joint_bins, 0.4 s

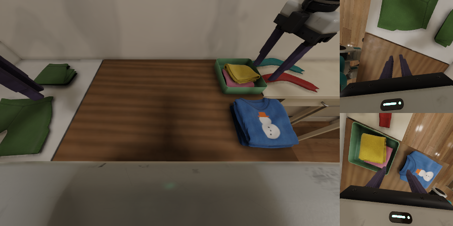R joints 114 56 -101 89 104 -100 110, 482 -338 162, 0 0 -100, -97 -24 0, 73. L joints 124 79 -99 115 105 -107 -23, 360 386 178, 4 0 -100, 87 50 4, 22. Torso joints 268. Base. Head 0 58. Camera 139 0 422, 53 0 -85, 0 -100 0

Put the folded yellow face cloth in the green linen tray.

148 140 130 154 141 114 138 192 128 128 128 128 128 128 128 188 129 128 128 128 128 128
